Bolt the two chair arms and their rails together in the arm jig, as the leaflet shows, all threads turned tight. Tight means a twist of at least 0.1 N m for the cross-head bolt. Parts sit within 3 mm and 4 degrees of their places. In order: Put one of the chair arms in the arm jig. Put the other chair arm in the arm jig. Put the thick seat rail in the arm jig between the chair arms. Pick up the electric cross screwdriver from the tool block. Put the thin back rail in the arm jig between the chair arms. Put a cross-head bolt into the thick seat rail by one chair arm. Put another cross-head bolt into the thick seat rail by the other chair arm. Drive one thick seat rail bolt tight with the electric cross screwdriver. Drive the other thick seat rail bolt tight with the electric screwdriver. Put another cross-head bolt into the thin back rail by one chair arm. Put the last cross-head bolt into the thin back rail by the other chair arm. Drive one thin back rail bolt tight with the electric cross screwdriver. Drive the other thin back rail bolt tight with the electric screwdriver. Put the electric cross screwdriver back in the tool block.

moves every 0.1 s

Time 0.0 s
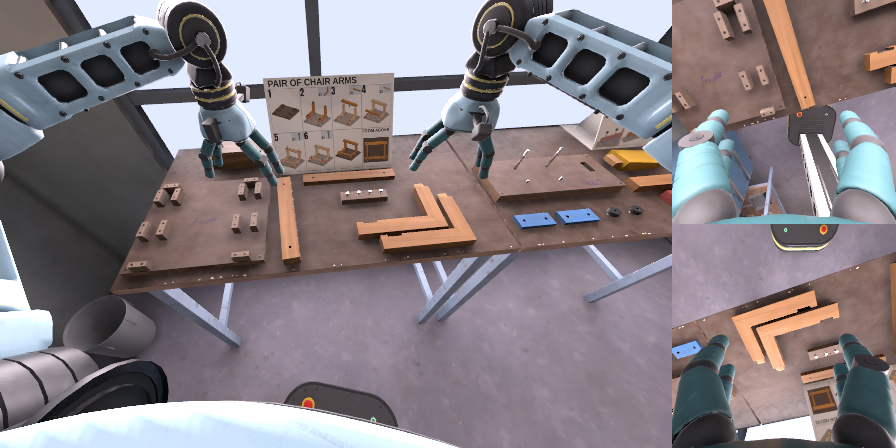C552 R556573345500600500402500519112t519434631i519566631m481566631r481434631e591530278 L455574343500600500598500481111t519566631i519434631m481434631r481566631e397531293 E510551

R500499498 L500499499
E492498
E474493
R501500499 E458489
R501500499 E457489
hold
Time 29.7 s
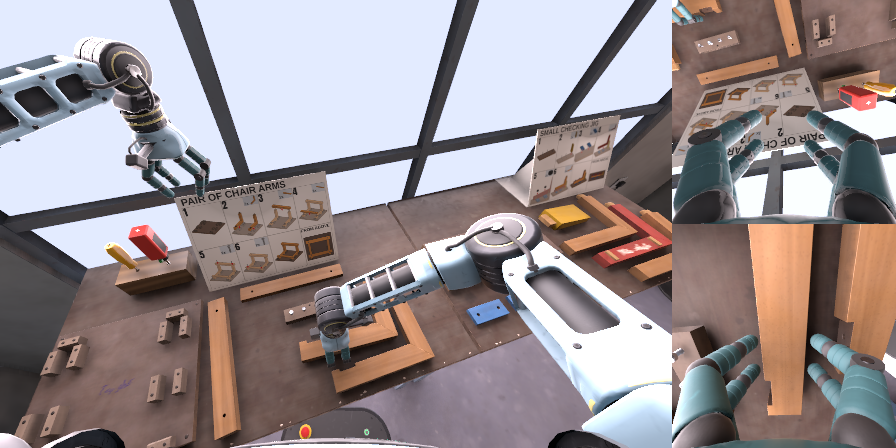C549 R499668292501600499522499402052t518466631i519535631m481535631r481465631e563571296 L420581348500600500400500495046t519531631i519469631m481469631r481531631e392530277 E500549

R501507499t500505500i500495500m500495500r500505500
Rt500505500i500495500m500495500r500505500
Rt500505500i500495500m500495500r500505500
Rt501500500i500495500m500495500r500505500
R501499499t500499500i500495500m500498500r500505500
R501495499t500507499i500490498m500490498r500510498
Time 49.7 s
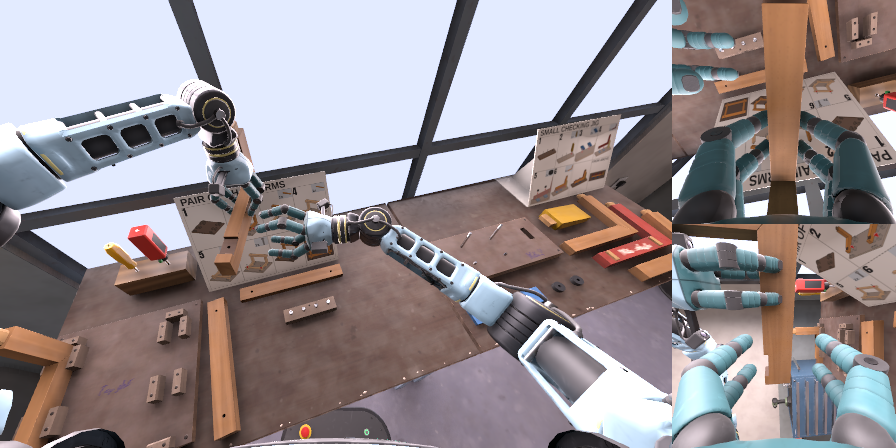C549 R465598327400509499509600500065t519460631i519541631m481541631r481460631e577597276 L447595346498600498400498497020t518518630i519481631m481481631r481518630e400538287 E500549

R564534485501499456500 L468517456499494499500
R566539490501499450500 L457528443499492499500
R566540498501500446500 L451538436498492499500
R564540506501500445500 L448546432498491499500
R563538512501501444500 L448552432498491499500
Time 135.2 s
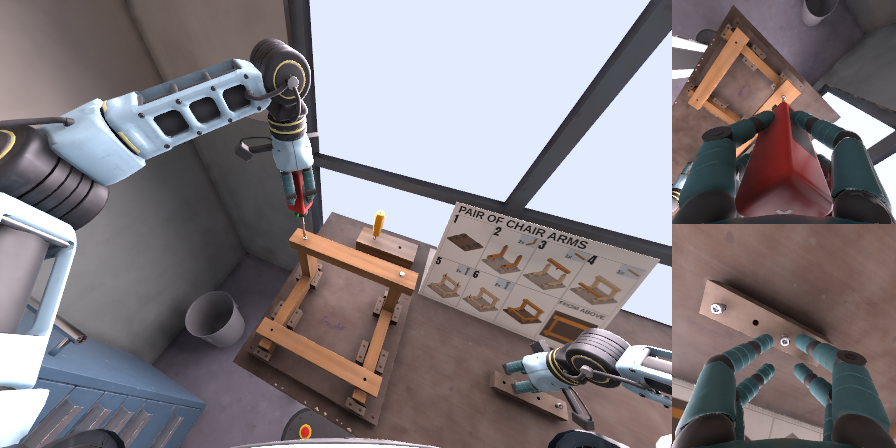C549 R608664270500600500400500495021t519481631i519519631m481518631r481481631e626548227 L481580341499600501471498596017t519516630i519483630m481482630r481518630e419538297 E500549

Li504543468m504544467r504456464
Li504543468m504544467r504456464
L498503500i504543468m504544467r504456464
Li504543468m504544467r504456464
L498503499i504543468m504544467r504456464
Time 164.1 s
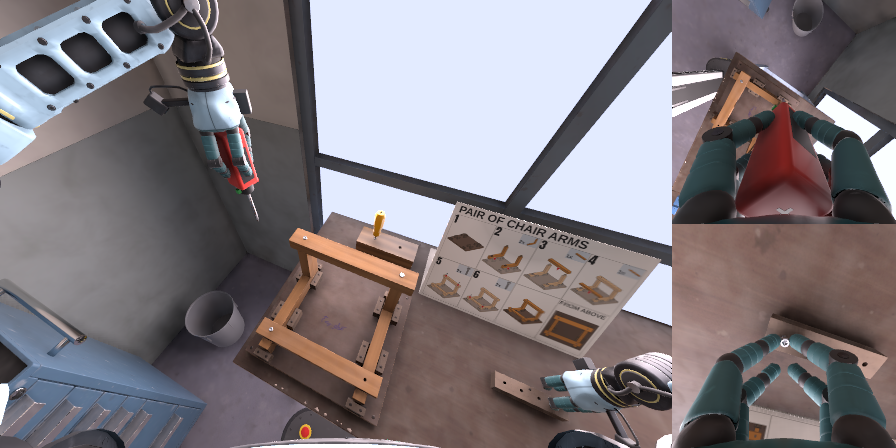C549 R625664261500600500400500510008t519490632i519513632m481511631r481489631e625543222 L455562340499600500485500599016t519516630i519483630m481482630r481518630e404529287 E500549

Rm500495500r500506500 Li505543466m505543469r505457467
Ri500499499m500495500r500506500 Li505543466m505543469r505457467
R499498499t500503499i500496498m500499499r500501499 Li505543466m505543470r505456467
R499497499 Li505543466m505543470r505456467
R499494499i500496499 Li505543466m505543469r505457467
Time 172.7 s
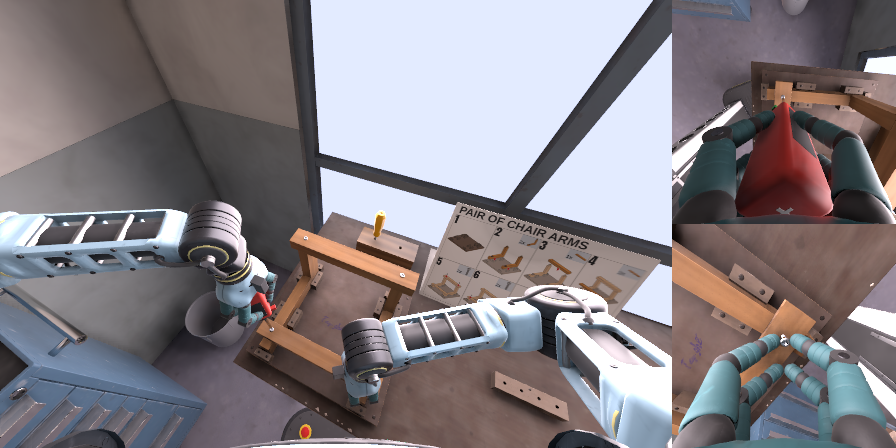C549 R511651269501600495516495401010t519488631i519514632m481508630r481492631e586591278 L460613297500600501536499593016t519516630i519483630m481482630r481518630e387549276 E500549

R500496499t500494500i500505499m500509500r500491500 L500507498i505543466m505543470r505457468
R501493499i500503499 L501507498i505543466m505543470r505457468
R501490499m500504501 L501505499i505543466m505543470r505457468
R501488499i500499500m500502501 L501504499i505543466m505543470r505457468
R500488499 Li505543466m505543470r505457468
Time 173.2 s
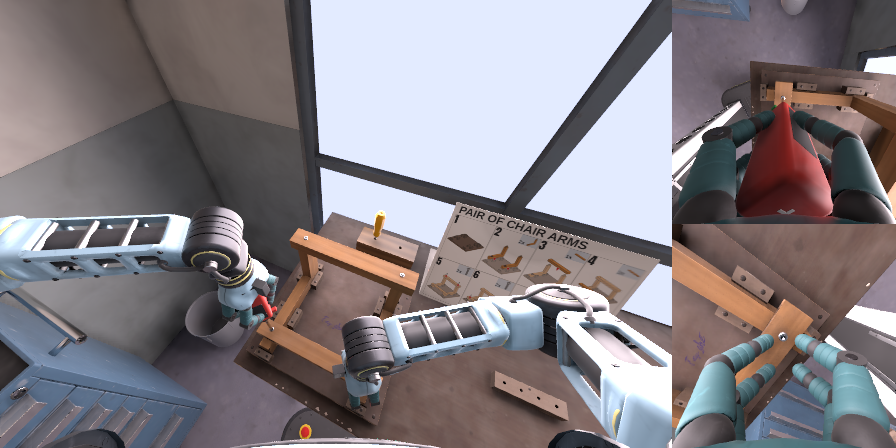C549 R511649269501600495516495401021t519482631i519519631m481518631r481482631e587590279 L460616297500600502536498593016t519516630i519483630m481482630r481518630e387550276 E500549

R500490500 Li505543466m505543470r505457468
R500493500 Li505543466m505543470r505457468
Li505543466m505543470r505457468
Li505543466m505543470r505457468
Li505543466m505543470r505457468
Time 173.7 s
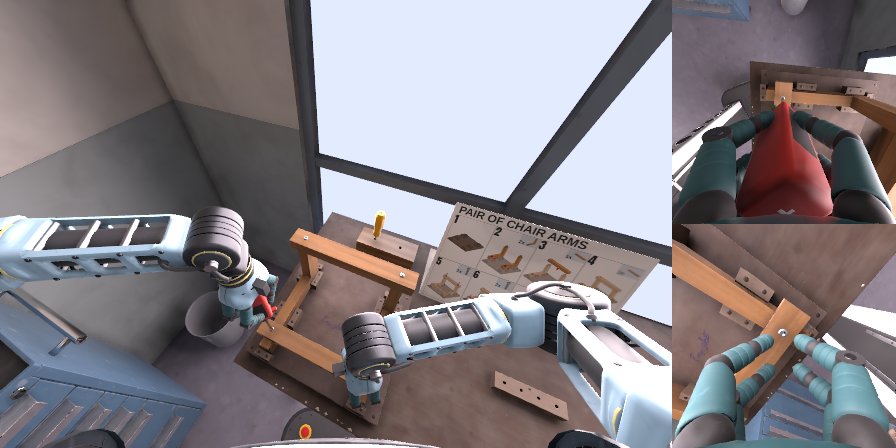C549 R511646269501600495516495401020t519482631i519518631m481518631r481482631e586590279 L460616297500600502536498593016t519516630i519483630m481482630r481518630e387550276 E500549

Li505543466m505543470r505457468
Li505543466m505543470r505457468
Li505543466m505543470r505457468
Li505543466m505543470r505457468
R500500500 Li505543466m505543470r505457468
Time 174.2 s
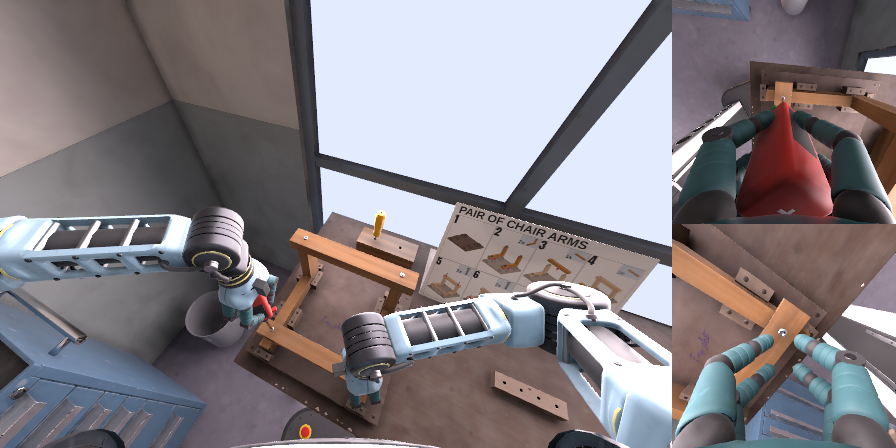C549 R511646269501600495516495401020t519482631i519518631m481518631r481482631e587589279 L460616297500600502536498593016t519516630i519483630m481482630r481518630e387550276 E500549

Li505543466m505543470r505457468
Li505543466m505543470r505457468
Li505543466m505543470r505457468
Li505543466m505543470r505457468
Li505543466m505543470r505457468
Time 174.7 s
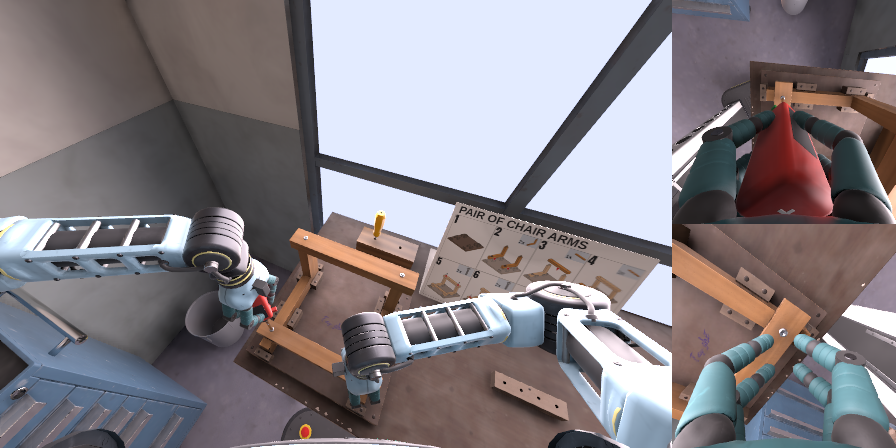C549 R511646269501600495516495401020t519482631i519518631m481518631r481482631e586589279 L460616297500600502536498593016t519516630i519483630m481482630r481518630e387550276 E500549

Li505543466m505543470r505457468
Li505543466m505543470r505457468
L500502499i505543466m505543470r505457468
Li505543466m505543470r505457468
Li505543466m505543470r505457468
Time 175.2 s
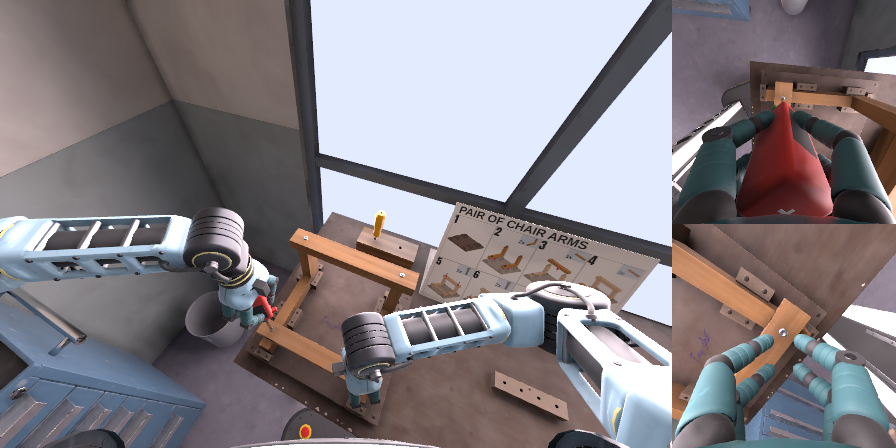C549 R511646269501600495516495401020t519482631i519518631m481518631r481482631e586589279 L460616297500600502536498593016t519516630i519483630m481482630r481518630e387550276 E500549

Li505543466m505543470r505457468
Li505543466m505543470r505457468
Li505543466m505543470r505457468
R502496500 L500502499i505543466m505543470r505457468
R505491501 Li505543466m505543470r505457468
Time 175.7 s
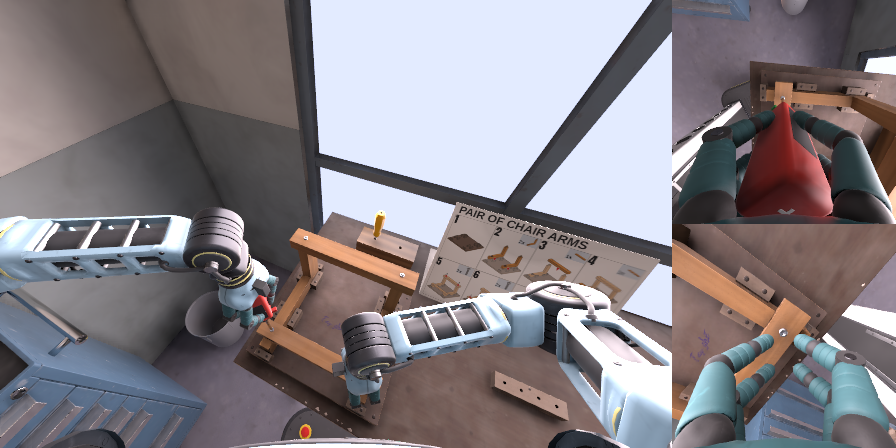C549 R511646269501600495516495401020t519482631i519518631m481518631r481482631e587589279 L460616297500600502536498593016t519516630i519483630m481482630r481518630e387550276 E500549

R516483505 Li505543466m505543470r505457468
R529475509 L500503499i505543466m505543470r505457468
R548475514501500500500 Li505543466m505543470r505457468
R565482517 Li505543466m505543470r505457468
R578494520502500500500 Li505543466m505543470r505457468
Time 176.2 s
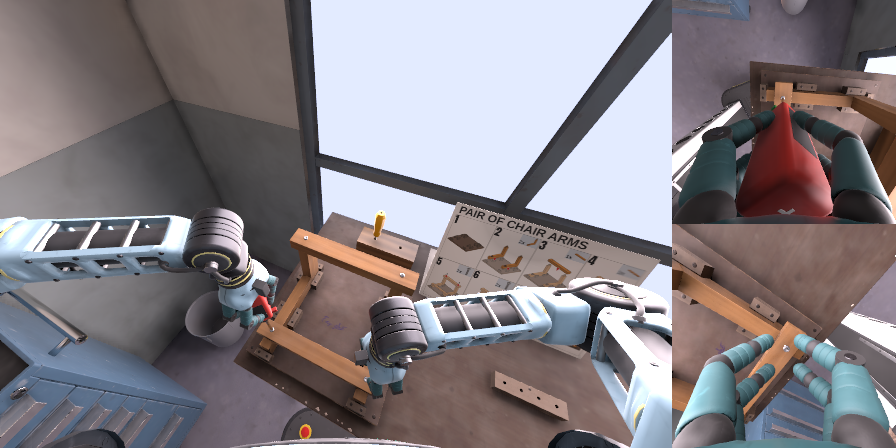C549 R523639273501600496516496401020t519482631i519518631m481518631r481482631e599582275 L460616297500600502536498593016t519516630i519483630m481482630r481518630e387550276 E500549

R584504521502500500500 Li505543466m505543470r505457468
R585510525503500500500 Li505543466m505543470r505457468
R582511529 Li505543466m505543470r505457468
R570507534 Li505543466m505543470r505457468
R555499537502500499500 Li505543466m505543470r505457468
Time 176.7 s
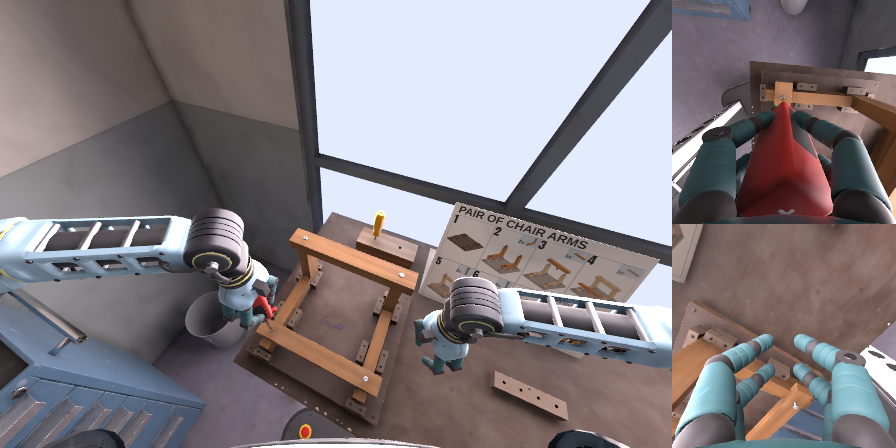C549 R551641281500600498516498401020t519482631i519518631m481518631r481482631e621566253 L459616297499600502536498593016t519516630i519483630m481482630r481518630e386550276 E500549

R536493535 Li505543466m505543470r505457468
R521490528 Li505543466m505543470r505457468
R510492518 Li505543466m505543470r505457468
R504495510501500500500 L499503499i505543466m505543470r505457468
Li505543466m505543470r505457468
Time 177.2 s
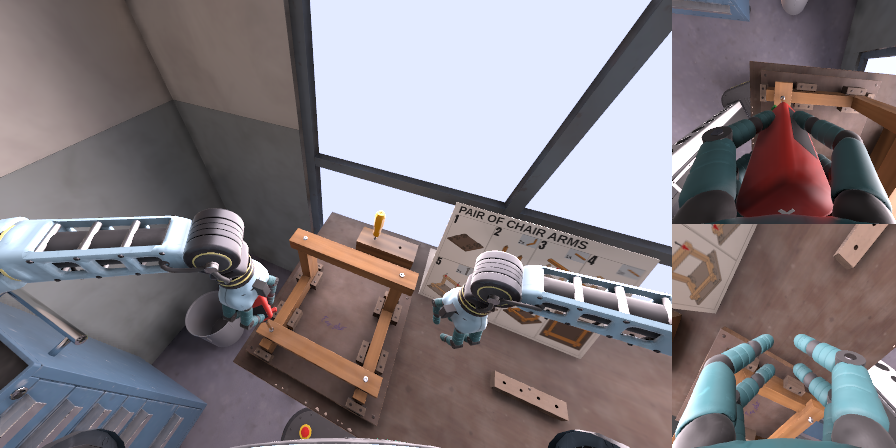C549 R564639292500600499516499401020t519482631i519518631m481518631r481482631e623561250 L459616297499600502536498593016t519516630i519483630m481482630r481518630e387550276 E500549

Li505543466m505543470r505457468
Li505543466m505543470r505457468
Li505543466m505543470r505457468
Li505543466m505543470r505457468
Li505543466m505543470r505457468
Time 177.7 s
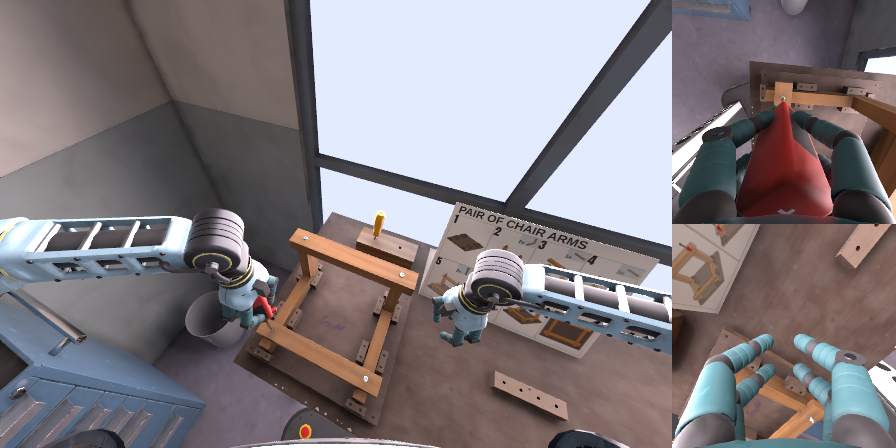C549 R564639293500600500516500401020t519482631i519518631m481518631r481482631e623561250 L459617297499600502536498593016t519516630i519483630m481482630r481518630e386551276 E500549

L500503499i505543466m505543470r505457468
Li505543466m505543470r505457468
Li505543466m505543470r505457469
Li505543466m505543470r505457469
Li505543466m505543470r505457468
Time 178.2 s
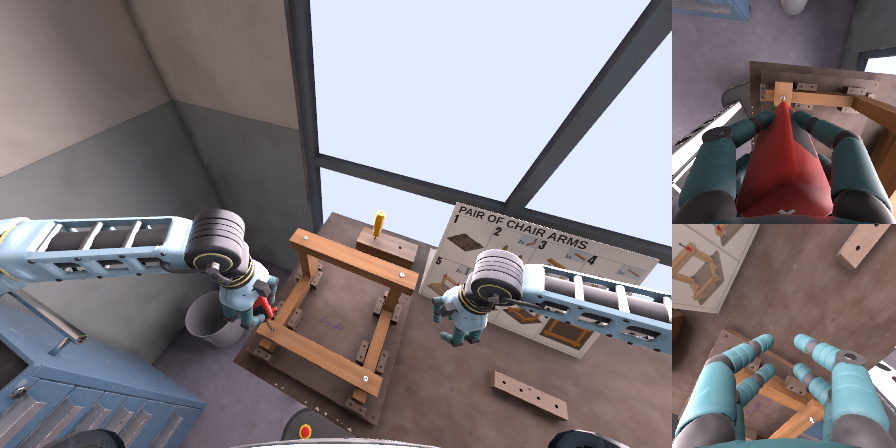C549 R564639293500600500516500401020t519482631i519518631m481518631r481482631e623561250 L460617297499600502536498593016t519516630i519483630m481482630r481518630e387551276 E500549

Li505543466m505543470r505457468
L499502499500500499500i505543466m505543470r505457468
Li505543466m505543470r505457468
Li505543466m505543470r505457468
Li505543466m505543470r505457468
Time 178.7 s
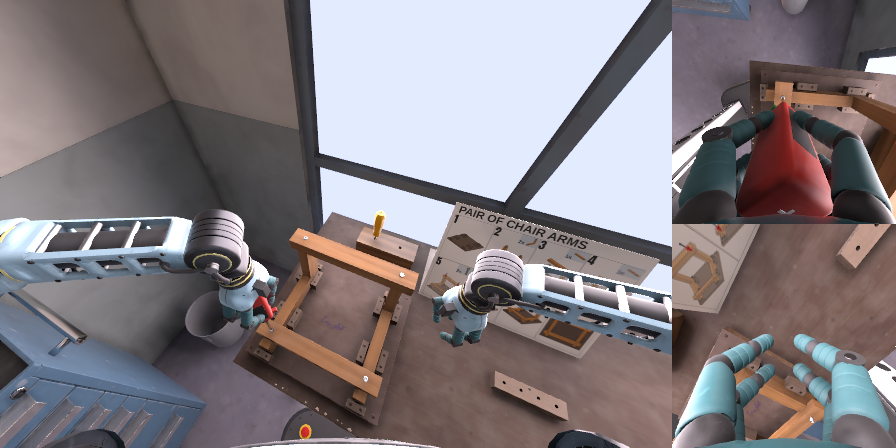C549 R564639293500600500516500401020t519482631i519518631m481518631r481482631e623561250 L459617297500600502536498593016t519516630i519483630m481482630r481518630e386551276 E500549

Li505543466m505543470r505457468
Li505543466m505543470r505457468
L500503500i505543466m505543470r505457468
Li505543466m505543470r505457468
Li505543465m505543469r505457468
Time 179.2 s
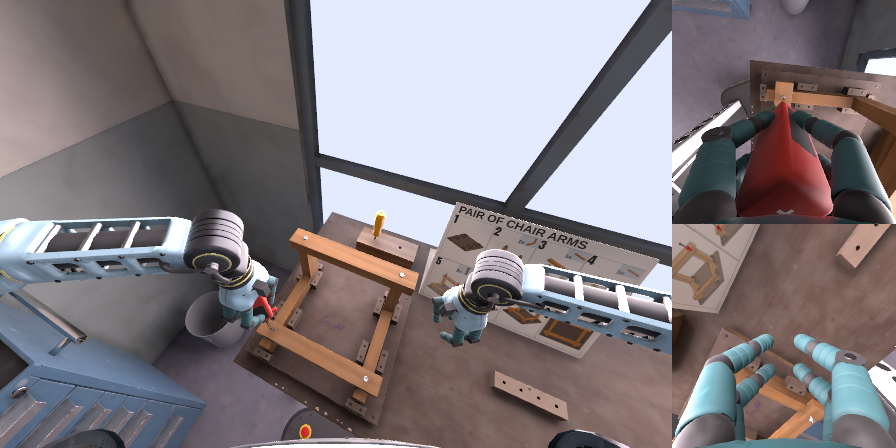C549 R564639293500600500516500401020t519482631i519518631m481518631r481482631e623562250 L459617297500600502535498594016t519515630i519483630m481482630r481518630e386551276 E500549

Li505543465m505543469r505457468
Li505544465m505543469r505457468
Li505544465m505543469r505457468
Li505544465m505543469r505457468
Li505544465m505543469r505457468
Li505544465m505543469r505457468
L500502499500501500500i505544465m505543469r505457468
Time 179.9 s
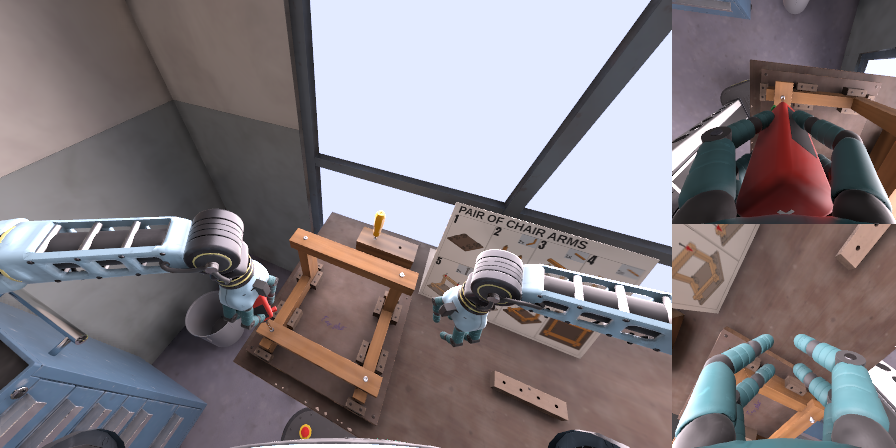C549 R564639293500600500516500401020t519482631i519518631m481518631r481482631e623562250 L459617297500600502534498594016t519515630i519483630m481482630r481518630e386551276 E500549

L500500499500499500500i505543465m505543469r505457468
L500499499500497500500i505543465m505543469r505457468
L500499499500495500500i505543465m505543469r505457468
L500495499501495500500i505543466m505543469r505457468
L500489499i505543466m505543469r505457468
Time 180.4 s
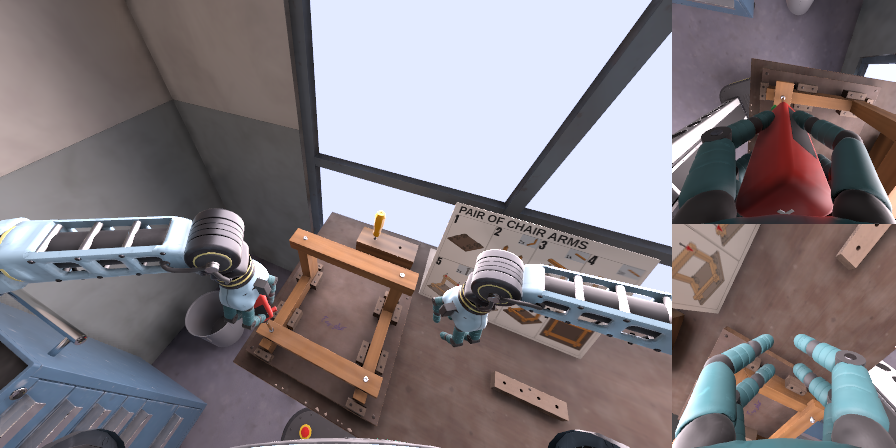C549 R564639293500600500516500401020t519482631i519518631m481518631r481482631e623561250 L460617297500600501529499596016t519516630i519483630m481482630r481518630e387551276 E500549

L505482497501500500500i505543466m505543469r505457468
L514478495500503500500i505543466m505543469r505457468
L531475490500509500500i505543466m505543469r505457468e521486524
Re500498502 L549473485500516500500i505543466m505543469r505457468
L565474477500525500500i505543466m505543469r505457468
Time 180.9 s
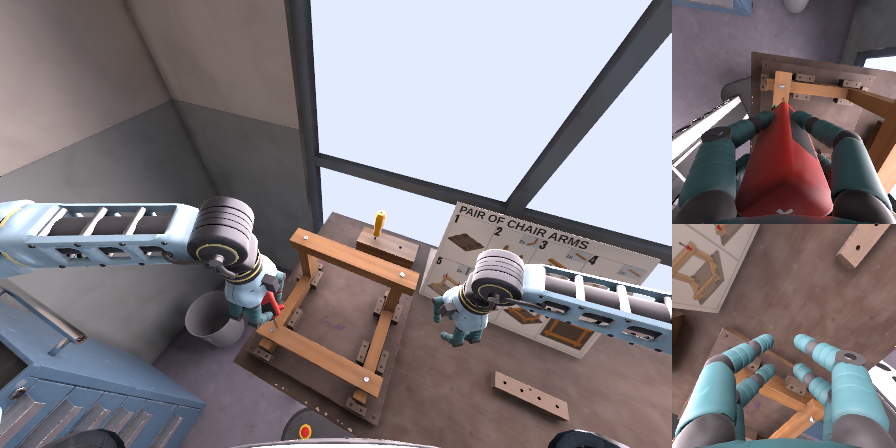C549 R564638293500600500516500401020t519482631i519518631m481518631r481482631e623561250 L467609295500600502535498594016t519516630i519483630m481482630r481518630e392547282 E500549

L576476470499533500500i505543466m505543469r505457468
L581484462499539500500i505543466m505543469r505457468
L582493456499543499500i505543466m505543469r505457468
L579502454500542499500i505543466m505543469r505457468
L575509455500537499500i505543466m505543469r505457468
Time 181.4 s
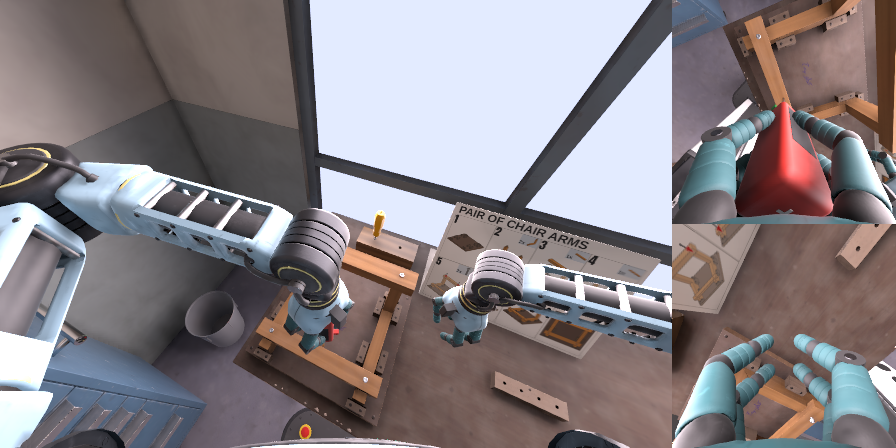C549 R564639293500600500516500401020t519482631i519518631m481518631r481482631e622561250 L496604281499600502575499567016t519516630i519483630m481482630r481518630e422543298 E500549

L564514461500528499500i505543466m505543469r505457468
L551516469500520499500i505543466m505543469r505457468
L534517478500513498500i505543466m505543469r505457468
R498499499 L519517487i505543466m505543469r505457468
L508513493i505543466m505543469r505457468
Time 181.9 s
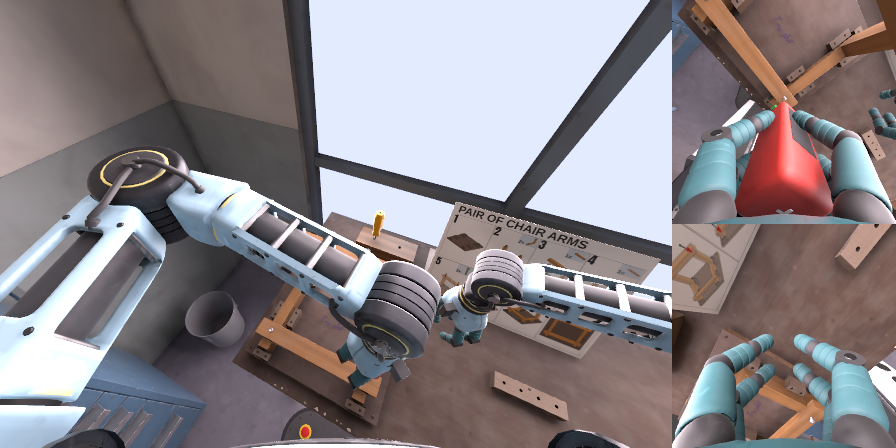C549 R563639293500600500516500401020t519482631i519518631m481518631r481482631e622561250 L515610270500600502590499543016t519516630i519483630m481482630r481518630e445547301 E500549

L502508497i505543466m505543469r505457468
Li505543466m505543469r505457468
Li505543466m505543469r505457468
Li505543466m505543469r505457468
Li505543466m505543469r505457468
L499499499i505543466m505543469r505457468
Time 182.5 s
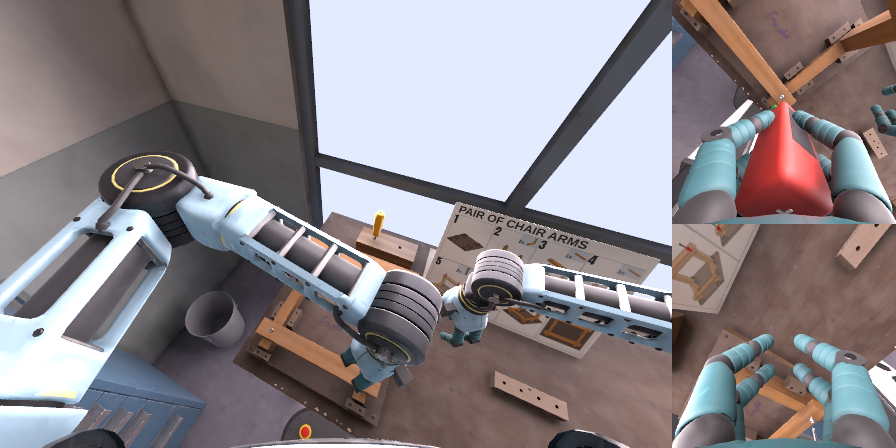C549 R563639293500600500516500401020t519482631i519518631m481518631r481482631e622561250 L516612270501600502590498543016t519516630i519483630m481482630r481518630e446548301 E500549

Li505543466m505543469r505457468
Li505543466m505543469r505457468
L497499499i505543466m505543469r505457468
Li505543466m506543469r505457468
Li505543466m506543469r505457468
Li505543466m506543469r505457468
Li505543466m506543469r505457468
L499499499i505543466m506543469r505457468
Li505543466m506543469r505457468
Li505543466m506543469r505457468
L498501498499500500500i505543466m506543469r505457468
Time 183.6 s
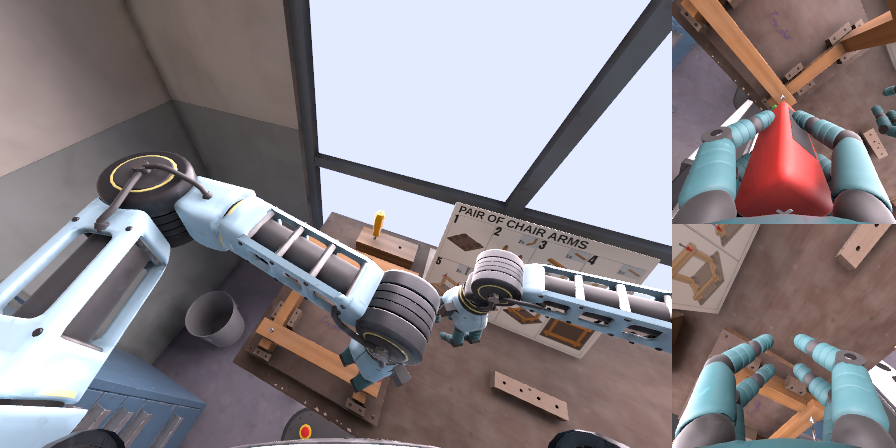C549 R563639293500600500516500401020t519482631i519518631m481518631r481482631e622561250 L515612270501600502590498543016t519516630i519483630m481482630r481518630e446548301 E500549

L498504498498500500500i505543466m506543469r505457468
L498506498i505543466m506543469r505457468
L498507498i505543466m506543469r505457468
L499507499i505543466m506543469r505457468
L499507499i505543466m506543469r505457468
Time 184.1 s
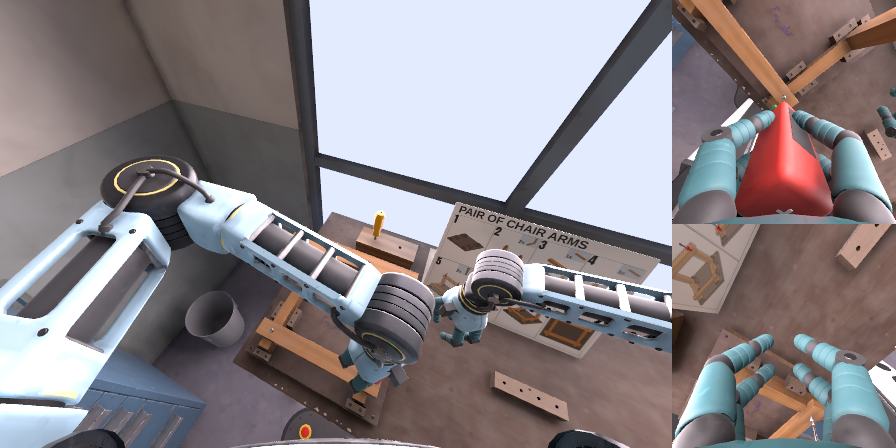C549 R563639293500600500516500401020t519482631i519518631m481518631r481482631e622561250 L515615270501600500590499543016t519516630i519483630m481482630r481518630e445549301 E500549

L499505499i505543466m506543469r505457468
L499504498i505543466m506543469r505457468
Li505543466m506543469r505457468
L499504499i505543466m506543469r505457468
Li505543466m506543469r505457468
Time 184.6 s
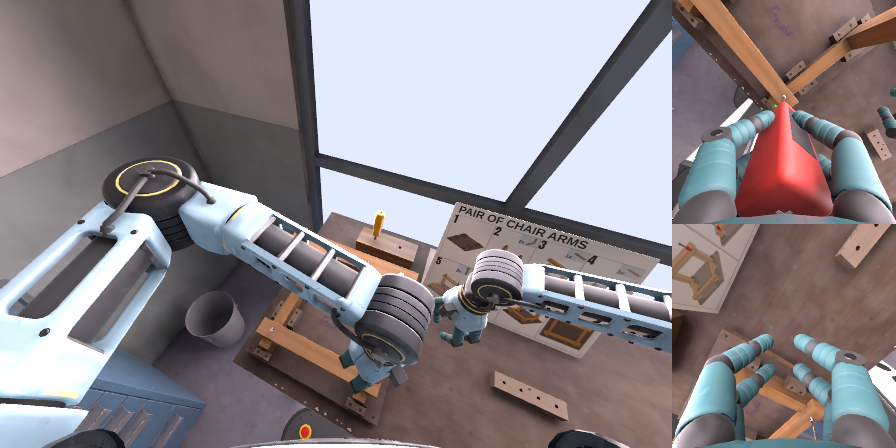C549 R564639293500600500516500401020t519482631i519518631m481518631r481482631e622561251 L515616270501600500590499543016t519516630i519483630m481482630r481518630e446550301 E500549

Li505543466m506543469r505457468
Li505543466m506543469r505457468
Li505543466m506543469r505457468
Li505543466m506543469r505457468
Li505543466m506543469r505457468
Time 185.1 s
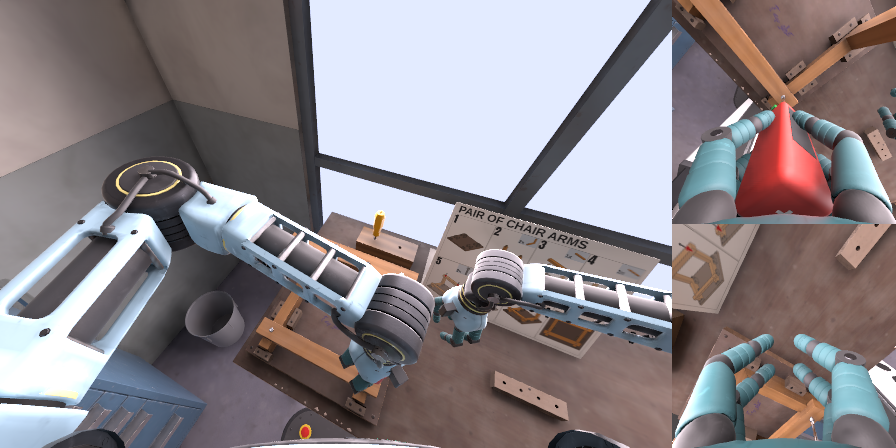C549 R564639293500600500516500401020t519482631i519518631m481518631r481482631e622561250 L515616270501600500590499543016t519516630i519483630m481482630r481518630e446550301 E500549

Li505543466m506543469r505457468
L499504499i505543466m506543469r505457468
Li505543466m506543469r506457468
Li505543466m506543469r506457468
Li505543466m506543469r506457468
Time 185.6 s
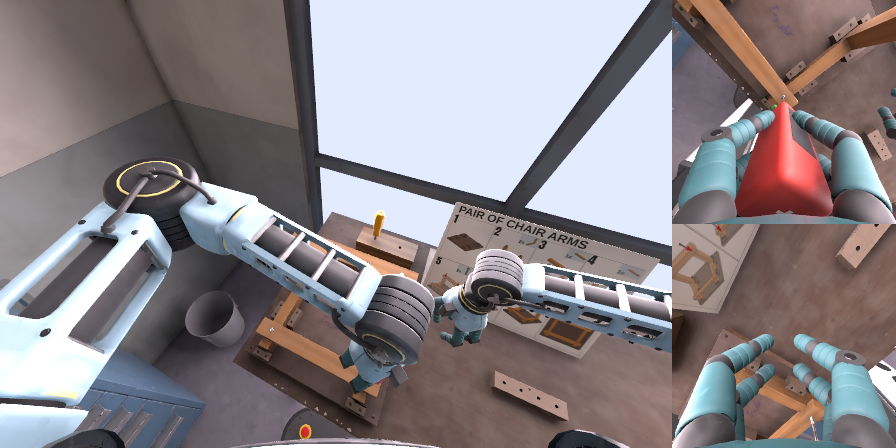C549 R564639293500600500516500401020t519482631i519518631m481518631r481482631e622561250 L515616270501600500590499543016t519516630i519483630m481482630r481518630e446550301 E500549

L498504499i505543466m506543469r506457468
Li505543466m506543469r506457468
Li505543466m506543469r506457468
Li505543466m506543469r506457468
Li505543466m506543469r506457468
